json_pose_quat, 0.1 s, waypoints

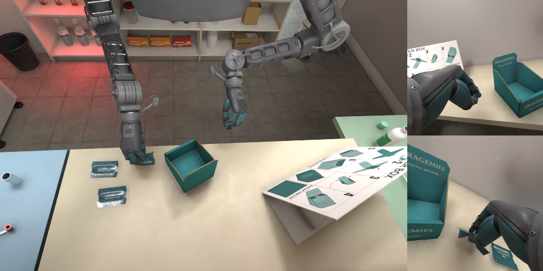R 336 -182 70, 19 9 -98, 98 -12 18, 3, tips 15 32 125, 21 49 125, 4 50 126, -12 47 122. L 248 115 114, 40 -30 -87, -88 -39 -27, 0, tips 11 -44 121, 21 -49 125, 4 -51 126, -13 -51 121. Camera 660 -44 745, -51 10 -86, 9 99 7
{"right": {"position": [0.336, -0.182, 0.070], "rotation": [0.029, 0.740, 0.664, 0.101], "gripper": 0.003, "thumb": [0.015, 0.032, 0.125], "index": [0.021, 0.049, 0.125], "middle": [0.004, 0.050, 0.126], "ring": [-0.012, 0.047, 0.122]}, "left": {"position": [0.248, 0.115, 0.114], "rotation": [0.008, 0.793, -0.551, 0.258], "gripper": 0.000, "thumb": [0.011, -0.044, 0.121], "index": [0.021, -0.049, 0.125], "middle": [0.004, -0.051, 0.126], "ring": [-0.013, -0.051, 0.121]}}

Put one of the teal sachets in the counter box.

{"right": {"position": [0.336, -0.178, 0.081], "rotation": [0.038, 0.738, 0.664, 0.113], "gripper": 0.000, "thumb": [0.016, 0.046, 0.121], "index": [0.020, 0.040, 0.121], "middle": [0.005, 0.046, 0.124]}, "left": {"rotation": [0.007, 0.794, -0.550, 0.257], "thumb": [0.010, -0.042, 0.120], "index": [0.021, -0.048, 0.124], "middle": [0.004, -0.050, 0.125], "ring": [-0.013, -0.051, 0.122]}}
